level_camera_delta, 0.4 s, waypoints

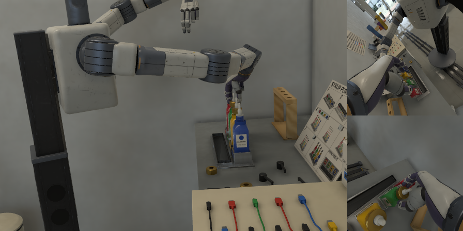R 217 394 1608, 0 100 0, -36 0 93, 47, tips 15 16 124, 24 77 126, 6 77 125, -10 40 66, -21 39 59. L 51 94 1746, 0 100 0, 15 0 99, 50, tips 15 -14 124, 24 -79 125, 6 -79 125, -10 -40 66, -22 -39 59. Base. Camera 587, -2 26 97, 100 9 0

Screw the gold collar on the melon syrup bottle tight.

R500500501500465499499t500499500m500500500r500500499l500500500 L500500500500500500501t500500500i500500500m500499500r500500500l500500500 B500500500
